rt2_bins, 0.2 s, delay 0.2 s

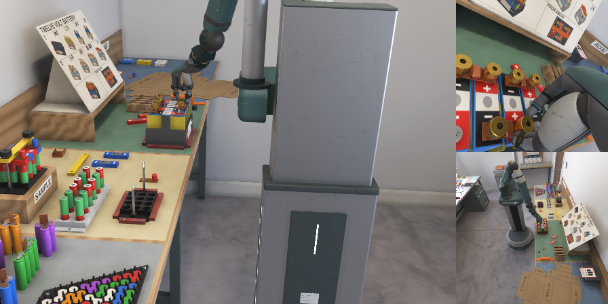R 386 385 953, 2 0 -100, 66 75 1, 14, tips 15 26 124, 15 67 126, 6 44 73. Base. Camera -1255 207 1431, 93 1 -37, 3 -100 4

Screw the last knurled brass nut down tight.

0 128 128 128 128 128 128 236 128 130 128 128 125 128 128 128 128 128 128 128
